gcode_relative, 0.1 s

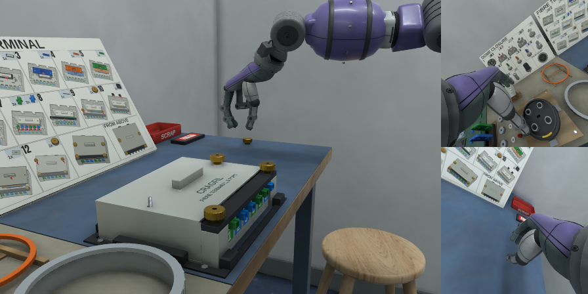R 477 -389 79, -1 1 -100, 97 -24 -1, 30, tips 14 24 124, 24 69 125, 7 69 125, -10 40 66. L 411 353 255, 0 0 -100, -100 0 0, 96, tips 15 12 123, 21 -106 124, 4 -106 125, -13 -107 122. Base. Camera 156 400 245, 41 -88 -25, -91 -42 -1

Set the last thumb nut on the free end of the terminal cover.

T1 G91 G1 X4.9 Y-21.6 Z-4.4 A-0.1 B-0.1 C-3.2 S29.8
